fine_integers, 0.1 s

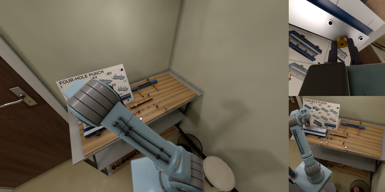R 449 416 85, 0 0 -100, -86 51 0, 25. Head -12 45. Camera 20 168 642, 69 -14 -71, -20 -98 0
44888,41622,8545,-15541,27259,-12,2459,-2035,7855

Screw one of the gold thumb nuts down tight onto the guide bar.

44785,41495,8345,-15611,27296,-91,0,-2023,7859
